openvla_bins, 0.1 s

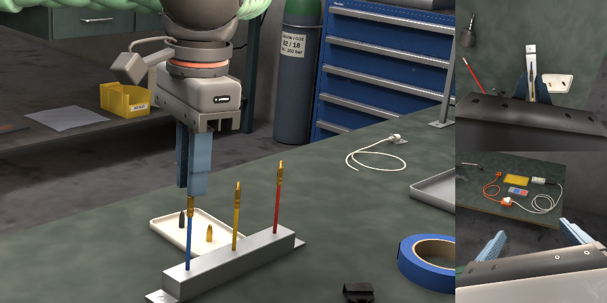R -860 -160 470, 60 78 -18, -37 8 -92, 110. L -39 31 732, -6 94 34, -47 -33 82, 16. Camera 1220, 6 -94 -34

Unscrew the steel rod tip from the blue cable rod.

128 128 128 128 128 128 255 129 128 128 125 168 143 37
